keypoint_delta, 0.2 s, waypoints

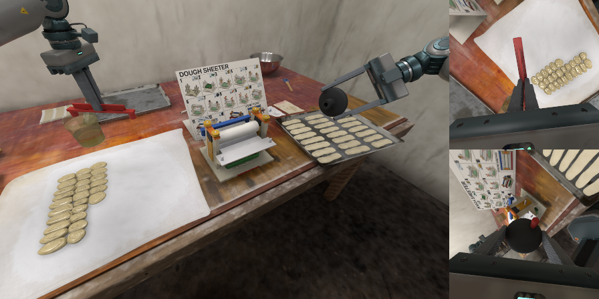R 336 267 513, -84 54 5, 37 65 -67, 89. L -400 275 511, 0 100 0, -7 0 -100, 5. Base. Head 0 42. Camera 516, 0 67 74, 100 0 0

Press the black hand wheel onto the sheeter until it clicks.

R499499499505507495497494508 L580498493501499504497499494 B500499500 E499500
